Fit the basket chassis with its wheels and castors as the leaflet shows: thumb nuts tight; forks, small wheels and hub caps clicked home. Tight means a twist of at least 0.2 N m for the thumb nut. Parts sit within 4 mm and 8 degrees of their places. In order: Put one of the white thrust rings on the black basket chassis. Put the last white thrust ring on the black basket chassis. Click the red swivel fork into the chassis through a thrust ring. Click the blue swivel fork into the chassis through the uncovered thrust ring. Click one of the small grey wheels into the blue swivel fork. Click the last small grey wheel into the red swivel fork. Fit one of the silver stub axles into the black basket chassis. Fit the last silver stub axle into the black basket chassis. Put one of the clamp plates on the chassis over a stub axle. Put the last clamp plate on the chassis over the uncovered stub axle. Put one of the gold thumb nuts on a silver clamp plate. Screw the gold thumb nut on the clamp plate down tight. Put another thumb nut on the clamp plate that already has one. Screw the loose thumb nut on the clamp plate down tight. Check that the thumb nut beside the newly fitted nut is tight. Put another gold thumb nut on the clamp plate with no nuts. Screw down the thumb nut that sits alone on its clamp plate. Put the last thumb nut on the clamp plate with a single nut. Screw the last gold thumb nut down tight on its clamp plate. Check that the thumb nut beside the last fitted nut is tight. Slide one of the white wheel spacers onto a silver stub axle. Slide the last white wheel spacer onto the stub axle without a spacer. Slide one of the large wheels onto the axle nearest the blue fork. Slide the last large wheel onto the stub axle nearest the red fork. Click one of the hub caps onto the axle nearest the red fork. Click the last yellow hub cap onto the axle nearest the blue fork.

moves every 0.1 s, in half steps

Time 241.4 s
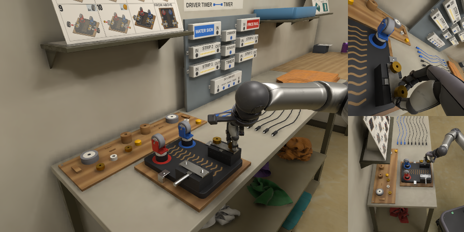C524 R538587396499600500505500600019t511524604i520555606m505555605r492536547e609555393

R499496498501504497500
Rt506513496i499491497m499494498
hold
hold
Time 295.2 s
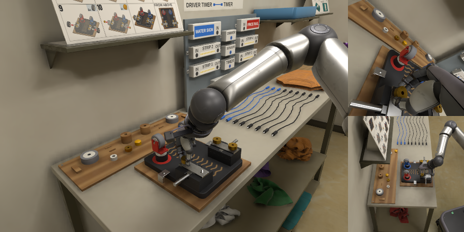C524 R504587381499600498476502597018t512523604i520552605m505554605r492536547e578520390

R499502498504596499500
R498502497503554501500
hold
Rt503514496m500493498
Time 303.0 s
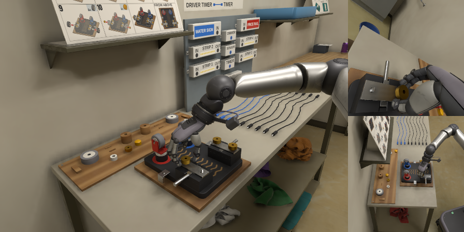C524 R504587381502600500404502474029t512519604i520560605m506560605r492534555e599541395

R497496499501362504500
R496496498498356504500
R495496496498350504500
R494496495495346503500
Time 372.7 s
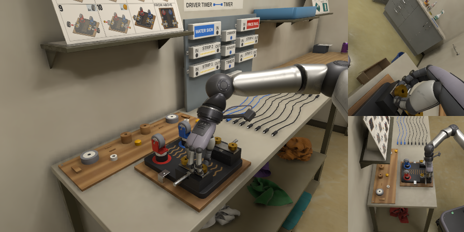C524 R514587372502600501427502432019t512524604i521555606m505556605r492534549e602544395

R497498495501654504500
R495498496501656504500
R496496498501656504500
R496496498501658504500i499494498r500501499e450424512
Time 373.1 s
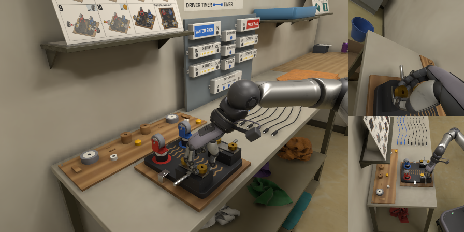C524 R514587371503600500400503507019t512524604i520554605m504555605r492535548e606552394

R497496499502656503500
R496498498504656502500e374350499
R496498498505656504500
R497496499505656504500
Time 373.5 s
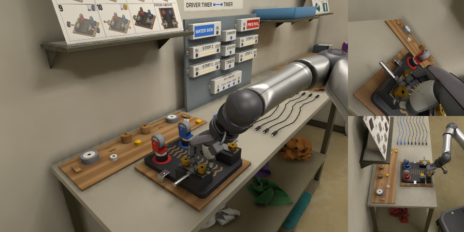C524 R514587371502600498439503579019t512524604i520554605m505555605r492536547e591531394

R497496499505654504500
R496496498504618502500
R498496497504574502500
hold
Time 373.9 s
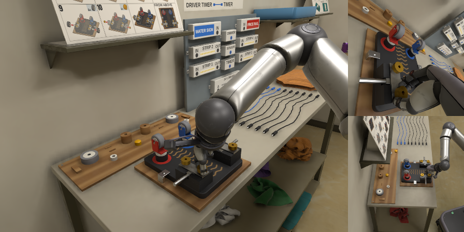C524 R513587372500600499502501600018t511524604i520553605m505555606r492536547e572519388

hold
Rt505513496
hold
Rt505511497i499496499m500494498
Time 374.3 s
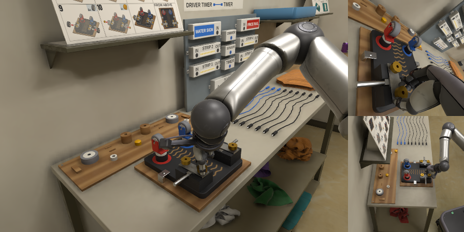C524 R513587371500600500508500600019t511523604i520554605m505556606r492536547e570518388

Rt502504499i500498500m500497499
R499498498t500499500i500501500m500501500
Rt500498500i500502500m500502500
Rt500497500i500503500m500503500
Rt500496500i500504500m500504500
Rr500500501
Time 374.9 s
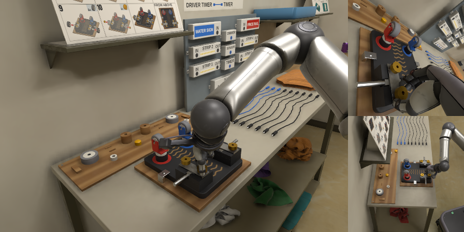C524 R513587371500600500508500600025t511520604i520557605m505559606r492536547e570518388

Rt501498500i500503500r500499504
R501500497500496500500m500500499
R502500499500462500500t502500500r500499505
R502500499500418500500r500499504e576534526
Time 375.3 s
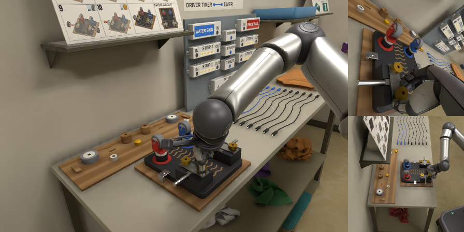C524 R513587372500600500499500600029t512519604i520560605m505560605r492534552e571518388

R502498499500378500500r500499504
R502498496500358500500
R501498497501348502500
R499498496503346501500
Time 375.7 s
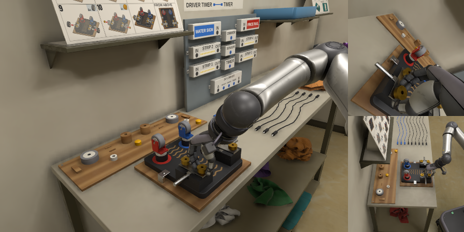C524 R514587372501600498440502580029t513519604i520560605m505560605r492534555e591530394

R499498496504344502500
R498498497502344503500
R496498498501344504500
R497498499501344504500
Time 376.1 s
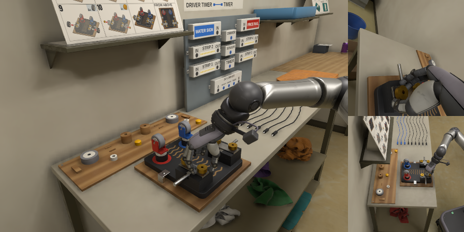C524 R514588371503600499400503509029t513519604i520560605m505560605r492534555e606552394

R497498499501344504500
R497496499499344506500
R496496501498344504500m501500500e424404513
R496496501498346504500
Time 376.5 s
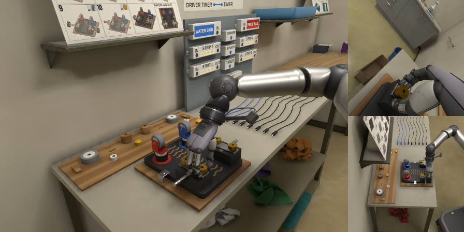C524 R514588372503600501434503425029t513519604i520560605m505560605r492534555e602544395

R493494497496344505500
R494496495495344503500
R494496492496344501500
R495496493496344501500t500502500i500497500m500498500
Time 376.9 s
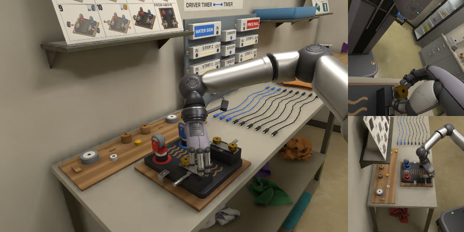C524 R514587372501600501501501400029t513519604i520560605m506560605r492534555e583532395

R497496492497344499500t500504500i500494500m500496500
R498498494497346499500t500504500m500496500
R499498496497382499500t500504500m500496500e425490479
Rt500504500i500500499m500498500
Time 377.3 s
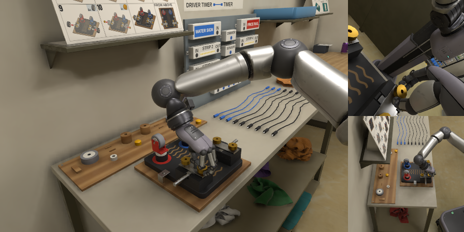C524 R513587371500600500576500435022t513522604i520556606m506556605r492534555e565527391

R500498500500504500500t500501500i499497499m499500500
R502500499500570500500t500506499i499494499m499498499r500500499
R501500497500618500500t500508498i499493499m500496499r500500497
R501498497500644500500
